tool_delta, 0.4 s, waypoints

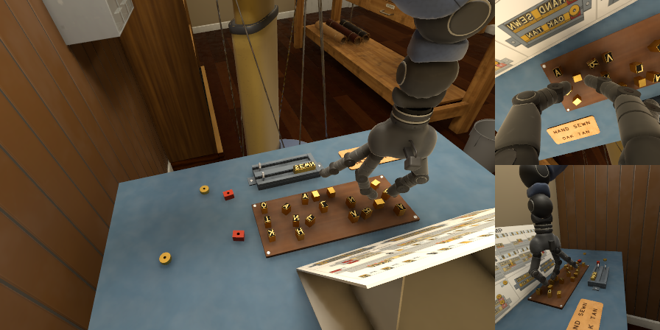R 255 463 397, 0 100 1, -97 0 23, 73, tips 0 -23 177, 15 21 178, -15 125 157. Base. Camera 528, -7 68 73, 100 10 0

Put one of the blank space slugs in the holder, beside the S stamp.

R501500529500501498501t500500500i500500500m500501499 B500500500
